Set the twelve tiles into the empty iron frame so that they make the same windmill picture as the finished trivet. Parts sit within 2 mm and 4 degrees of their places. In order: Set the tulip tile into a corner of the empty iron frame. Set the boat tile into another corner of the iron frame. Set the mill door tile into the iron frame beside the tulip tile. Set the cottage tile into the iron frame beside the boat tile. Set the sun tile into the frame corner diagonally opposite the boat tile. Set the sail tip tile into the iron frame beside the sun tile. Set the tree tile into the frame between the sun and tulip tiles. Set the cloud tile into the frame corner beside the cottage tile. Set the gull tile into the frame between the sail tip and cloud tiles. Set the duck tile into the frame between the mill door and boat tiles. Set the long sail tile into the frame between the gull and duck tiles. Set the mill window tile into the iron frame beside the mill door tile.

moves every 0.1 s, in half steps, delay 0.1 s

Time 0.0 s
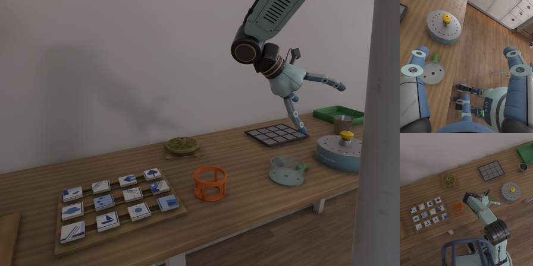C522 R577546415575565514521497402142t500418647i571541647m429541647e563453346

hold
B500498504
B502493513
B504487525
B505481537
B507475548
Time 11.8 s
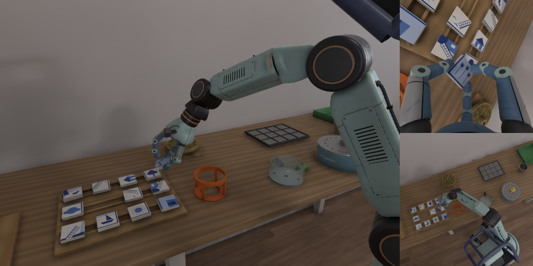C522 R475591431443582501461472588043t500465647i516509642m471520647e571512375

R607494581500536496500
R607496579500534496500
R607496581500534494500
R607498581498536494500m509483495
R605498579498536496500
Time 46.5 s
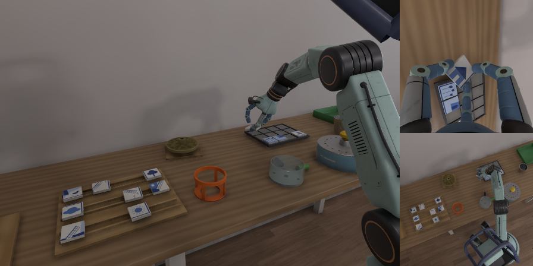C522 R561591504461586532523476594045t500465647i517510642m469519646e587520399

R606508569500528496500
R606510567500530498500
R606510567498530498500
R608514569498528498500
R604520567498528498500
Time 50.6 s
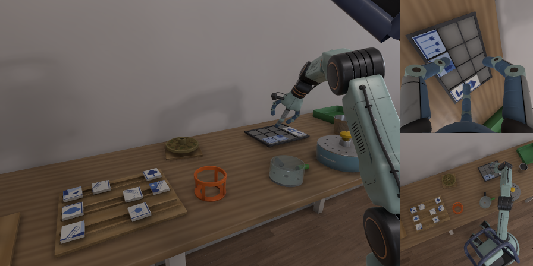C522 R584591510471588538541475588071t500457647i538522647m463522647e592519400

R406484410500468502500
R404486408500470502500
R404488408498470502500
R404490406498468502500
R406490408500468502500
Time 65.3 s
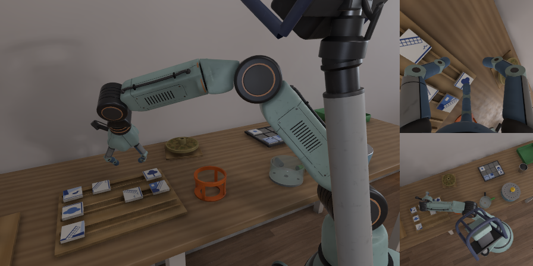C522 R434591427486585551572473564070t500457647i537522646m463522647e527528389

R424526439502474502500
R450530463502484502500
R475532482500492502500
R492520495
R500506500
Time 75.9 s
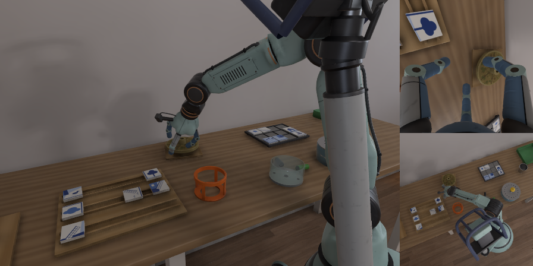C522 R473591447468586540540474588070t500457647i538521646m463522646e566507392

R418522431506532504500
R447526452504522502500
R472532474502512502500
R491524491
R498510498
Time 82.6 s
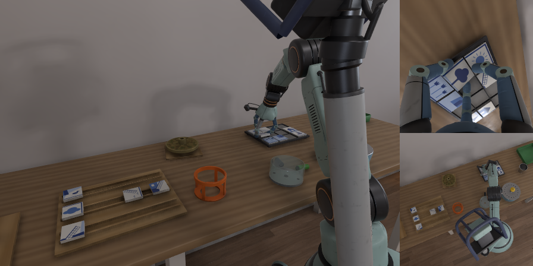C522 R569607517487595527558485580048t500463646i518510643m467520647e574515420

hold
Rt500499500i506503501m500499500
Rt500501500i510505503m501499500
Ri510506503
Ri508505502m501499500
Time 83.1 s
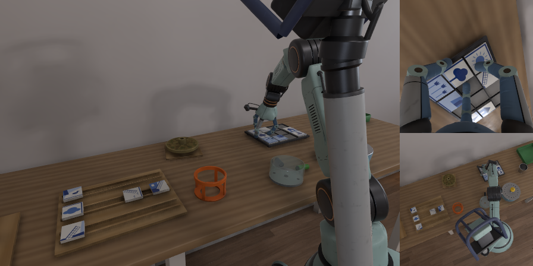C522 R569607517487595527558485580056t500461646i527515645m466520647e574515420

Ri504503501
R500496500t500495500i507504501m496502500
R498484498
R492468493
R471458476
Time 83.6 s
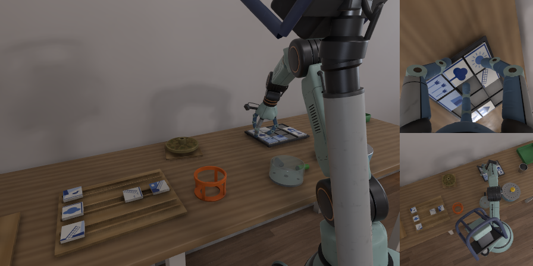C522 R568605517487595527558485580068t500458646i536521646m463521647e574514418

R447454456502500502500
R424458437504500502500
R409468426506500502500
R401476417506498502500
R399482415504498504500
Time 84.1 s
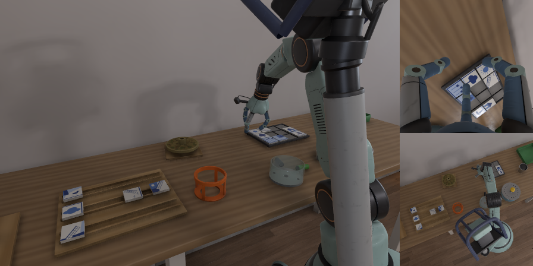C522 R547594499485594532558482580070t500457646i537521647m463522647e571507399

R399486417504500504500
R399488417504500502500
R399490415504500502500
R401492417504498504500
R399494417504498504500
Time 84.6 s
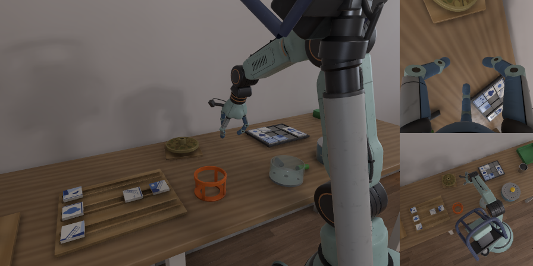C522 R523591479484592536558480579070t500457646i537521647m463522647e575504387

R397494417506500504500
R399496415506500504500
R399496415504498504500
R399498415504498504500
R399498417504500504500
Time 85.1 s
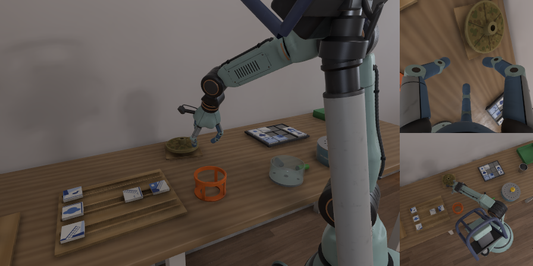C522 R495589457481589541558477578070t500457646i537521647m463522647e575504388

R399498417504500502500
R399500415504500502500
R399502415504498504500
R399502417504498504500
R401502419506500504500
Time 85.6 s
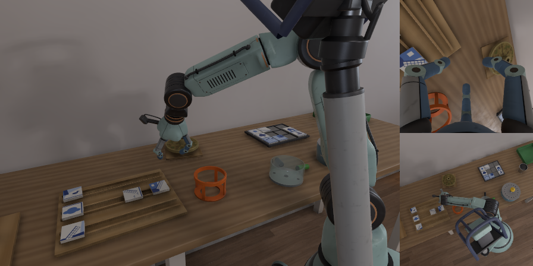C522 R468589434478587545559475577070t500457646i537521647m463522647e560508391

R399502417506500504500
R399504415506498504500
R399506417506498502500
R399506417506498502500
R399508415506498504500
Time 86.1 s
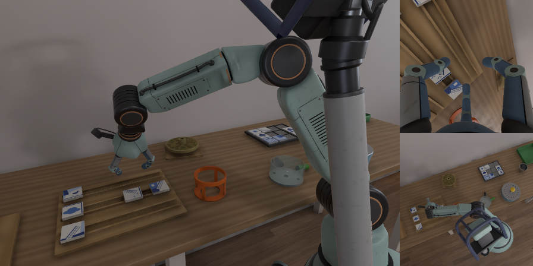C522 R440589412476584550559472575070t500457646i537521647m463522647e537519385

R401510417506500504500
R403514420506500504500
R410522428504498504500
R428528441504498504500
R456530465
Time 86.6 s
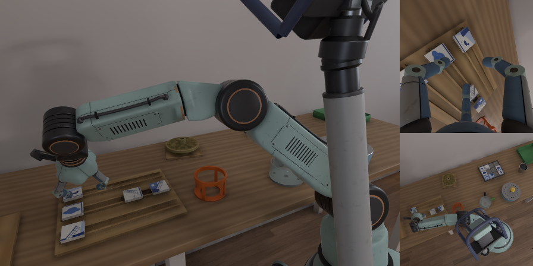C522 R415593391474581553560470574070t500457646i537521647m463522647e515540372

R479530483
R492518495
R498506500
hold
hold
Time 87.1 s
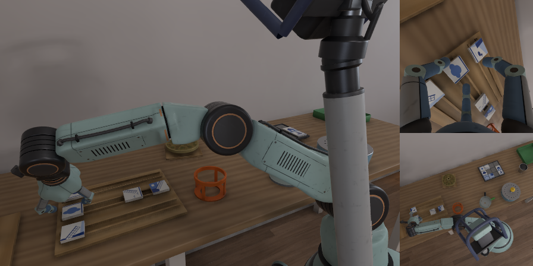C522 R410598387473580554560470574070t500457646i537521647m463522647e512544370

hold
R499518510502500500500
R497534516502502500500
R497536512
R500528504
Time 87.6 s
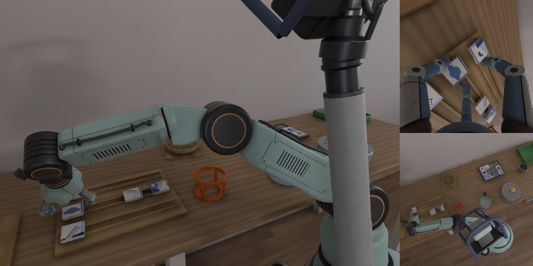C522 R410603390474579555561470573070t500457646i537521647m463522647e511546371

R502516500
hold
hold
Rt500506500i495497500m505497500
Rt500512500i490494500m510494500
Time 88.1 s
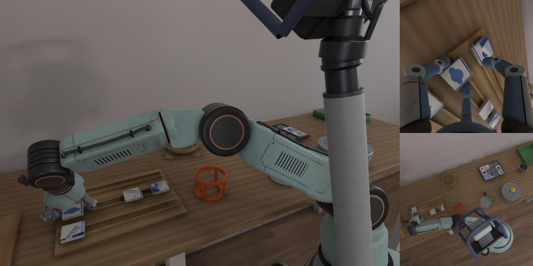C522 R410606390474579555561470573068t500458646i536521647m463521647e511546371

Rt500512500i490494500m510494500
Rt500502499i497498499m504498499
Rt500504498i495497498m508493497
Rt500509497i491495496m513490495
hold
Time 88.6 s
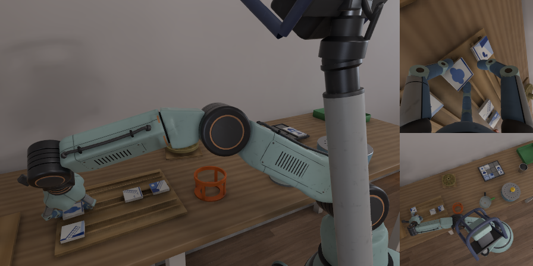C522 R410606390474579555561470573051t500464646i525514645m470520646e511546371

Rt500513497i491495498m512489496
Rt500513497i495497499m511487496
Rm510486496
Rm510485496
R500498500
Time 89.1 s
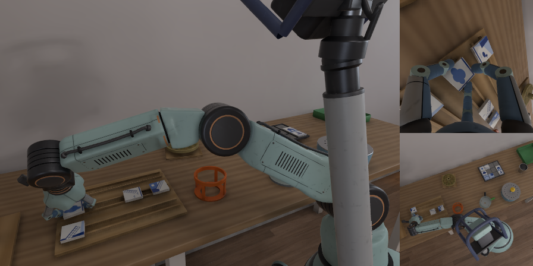C522 R410606390474579555561470573043t500465646i517510642m472521646e511546371

R502484502
R508468507m510484496
R529456524
R553452546498500498500m510483495
R578458565496500498500
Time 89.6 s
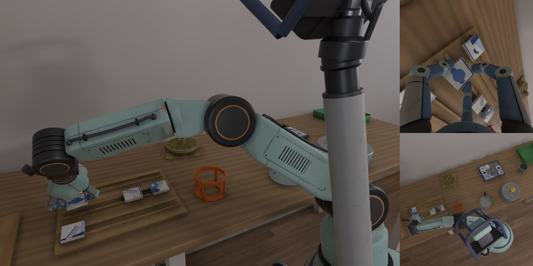C522 R416597395474580554560470574044t500465647i517509642m471520647e517537375

R593470578496500498500
R599478583496502498500
R601482585494502498500
R601486585
R601488583496500496500
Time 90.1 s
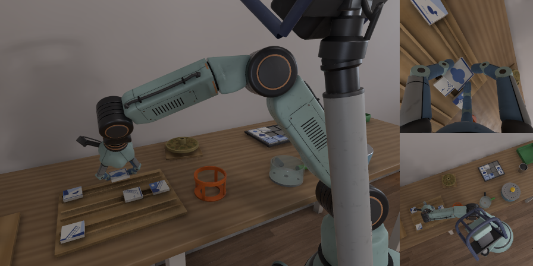C522 R442591417474582551560472575044t500465647i517509642m470520647e541516388

R599490583496500496500
R599492585496502498500m510484495
R599494585496502498500
R601494585496500496500
R601494585496500496500
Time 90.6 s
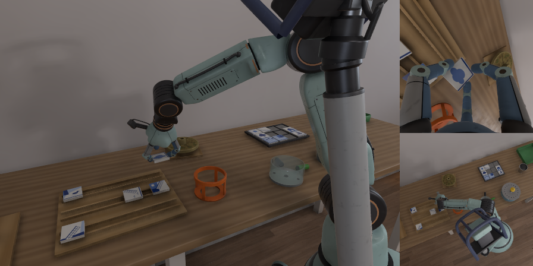C522 R470590440476584548559473576044t500465647i517509642m470519647e564507392

R599494583496502498500
R601496585496502498500
R601496585496500498500m509483495
R601498585496500498500
R601498585
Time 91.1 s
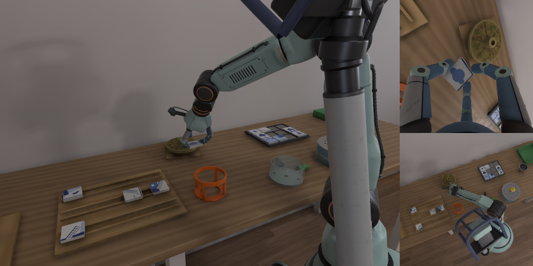C522 R497589462477587545559476577044t500465647i517509642m469519647e577503387

R601498587498502496500
R601498587496502496500
R601500585496500496500
R601500585
R601500585498500498500
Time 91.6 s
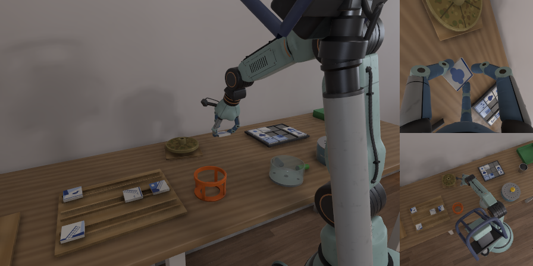C522 R527589487479588542559477578045t500465647i517509642m468518647e575504386

R601504585496500496500
R599504587496500496500
R599504585
R601504585498500498500
R601506585496502496500
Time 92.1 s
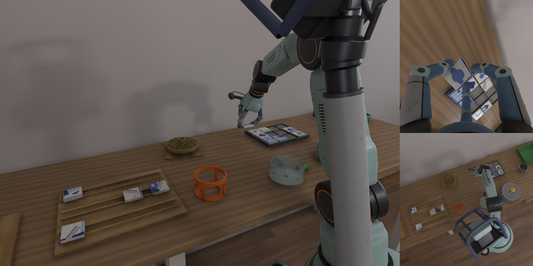C522 R552589508480590539558479579045t500465647i517509642m468518647e572507401

R601508585496502496500
R599508585498500498500
R601510585498500498500
R601512585498500498500
R599516583498500498500
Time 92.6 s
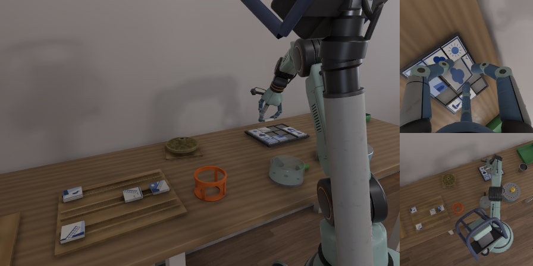C522 R580592531482592535558481579045t500465647i517509642m468518647e579517425

R595520580498500498500
R586528572498500498500
R569536557498502498500
R542538535
R517534515
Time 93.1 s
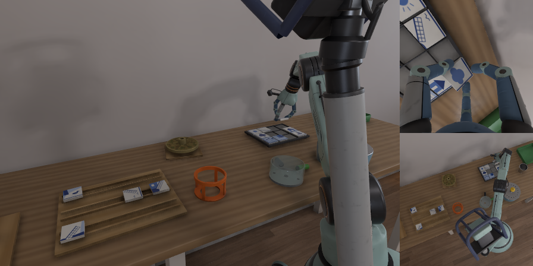C522 R600600547483593533558482580045t500465647i517509642m468518647e590531443

R504520504
hold
Rm512485495
hold
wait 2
R500510496500498498500
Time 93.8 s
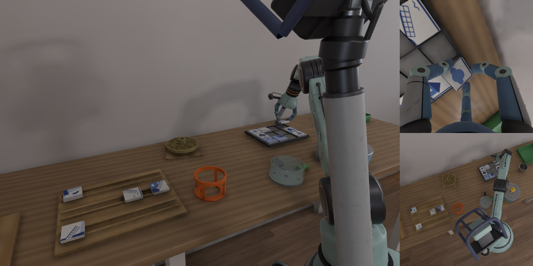C522 R600603548484593533558482579045t500465647i517509642m468518647e590532444

R502518494500496496500
R500518496
R500514498
R500508500
hold
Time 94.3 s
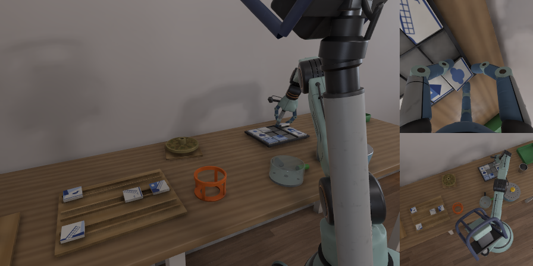C522 R601606547485593533556481580045t500465647i517509642m468518647e590532444

hold
hold
Rt500506498m506493498
R500498500t500501500m501500500
Rt500498500i502501500m498501500
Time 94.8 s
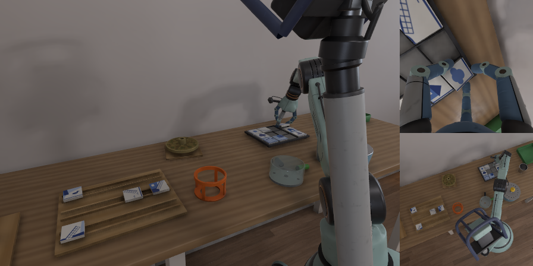C522 R601606547485593533556481580046t500464647i517509642m468520647e590532444

Rt500496500i504502500m496501500
hold
Ri504502501
Rt500501500i510506503m502499500
Ri511506503
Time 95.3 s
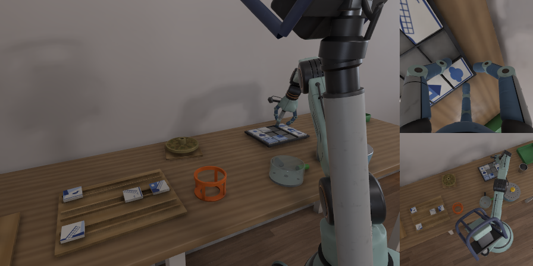C522 R601606547485593533556481580055t500460647i523513644m465520647e590532444

Ri509506503
Ri506503502
Ri503502501
hold
Ri501501500
R498492500t500495500i505503500m496503500
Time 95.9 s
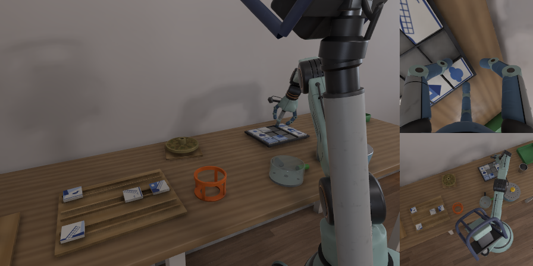C522 R601606547485593533556481580060t500462647i533519647m467519647e590532444

R496476498i505503500
R483460483
R462454463502500502500
R436454442
R417464422
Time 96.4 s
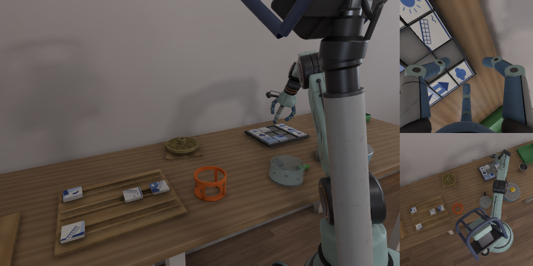C522 R592597540484593534556480580070t500457647i537521647m463522647e585524435

R407472414500502500500
R405480412502502502500
R404484410
R404486410
R404490410500500502500
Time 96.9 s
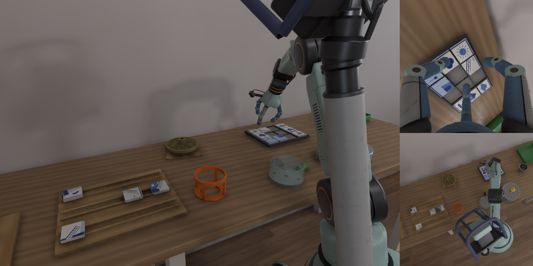C522 R564591514484592536558479579070t500457647i537521647m463522647e574510410

R404492410
R404492410500500502500
R404492410502500502500
R403494412
R403496412
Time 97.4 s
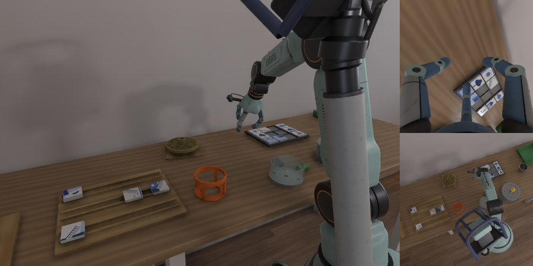C522 R540589492483591538558478578070t500457647i537521647m463522647e573504389

R402496409500500502500
R402496409
R404498410500500502500
R404500410500500502500
R402498409502500502500
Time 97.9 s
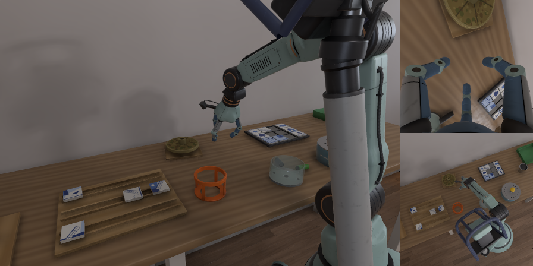C522 R511588465482590540559477577070t500457647i537521647m463522647e580502382

R402500409
R401502411500500502500
R401504411500500502500
R402504407500500502500
R402504409500500502500
